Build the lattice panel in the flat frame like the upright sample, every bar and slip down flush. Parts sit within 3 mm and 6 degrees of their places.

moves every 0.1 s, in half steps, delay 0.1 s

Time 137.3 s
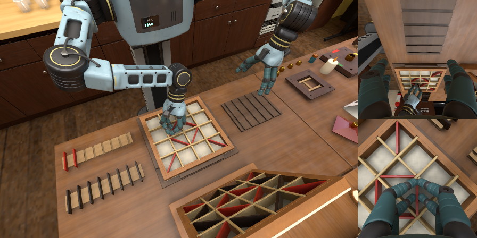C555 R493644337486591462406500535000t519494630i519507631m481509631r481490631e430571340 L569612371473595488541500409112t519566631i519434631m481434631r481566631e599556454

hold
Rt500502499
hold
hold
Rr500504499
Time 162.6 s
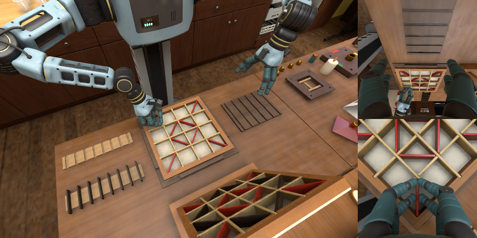C555 R476646347536592487466500406000t519494630i519507630m481509631r481491631e386565351 L569612371473595488541500409112t519566631i519434631m481434631r481566631e599556453

Rt500501499
R498496502t500498500i500500499m500499499r500501499
R498484502t500493501i500506500m500503500r500497500
R498472498500502500500t500491501i500509501m500506500r500494500
R495458483500508500500
R492454463500516498500
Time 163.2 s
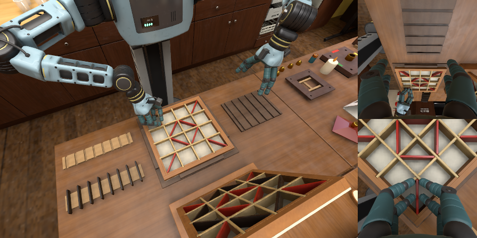C555 R476643347536592486466500406010t519486631i519512631m481513631r481487631e385565351 L569612371473595488541500409112t519566631i519434631m481434631r481566631e599556453

R486464437500528500500t500499500i500502500
R481478416500538500500
R476492402500544500500e502490500
R475496397500546500500
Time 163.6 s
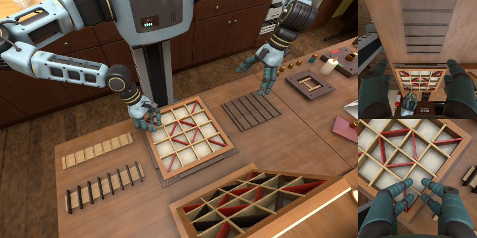C555 R474637336534592481450500413015t519484631i519515631m481515631r481484631e383563353 L569612371473595488541500409112t519566631i519434631m481434631r481566631e599556453

R475498397498546500500
R477498396498546500500
R477498396498546500500
R478500398498546500500
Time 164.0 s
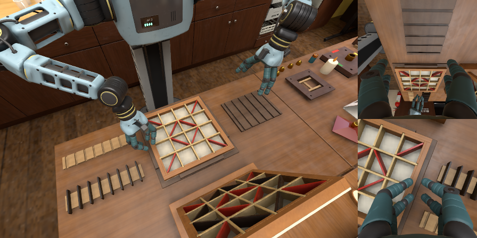C555 R470637317527592473429500430015t519484631i519515631m481515631r481484631e384562352 L569612371473595488541500409112t519566631i519434631m481434631r481566631e599556453

R476504399498546500500
R478508400498544500500
R481520420498536500500
R487530445498526500500e531508481
